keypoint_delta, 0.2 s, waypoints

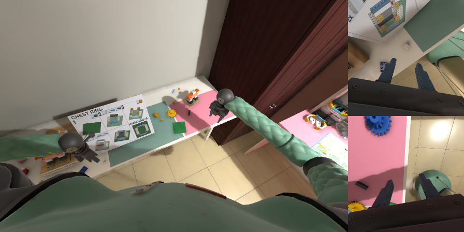R 281 729 489, 0 100 0, 65 0 -76, 60. L -455 739 218, -1 100 -4, 88 -1 -48, 45. Base. Head 5 55. Camera 846, 0 82 57, 100 0 0

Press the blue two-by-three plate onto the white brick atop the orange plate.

R500500500 L443518473503501505501501502 B500500500
